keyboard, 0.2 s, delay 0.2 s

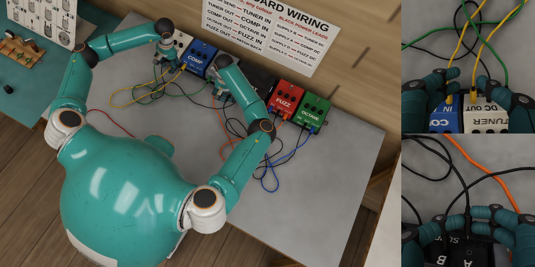R 161 1221 693, 16 98 -8, -89 18 43, 6, tips 0 -12 129, 12 10 130, -12 11 130. L -92 1168 819, -1 100 1, -84 -1 55, 22, tips 0 20 145, 12 -19 147, -12 -19 147. Base. Camera 2087, 4 91 40, 100 -4 0

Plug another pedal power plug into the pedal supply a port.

R> d6 f2 w11 x6
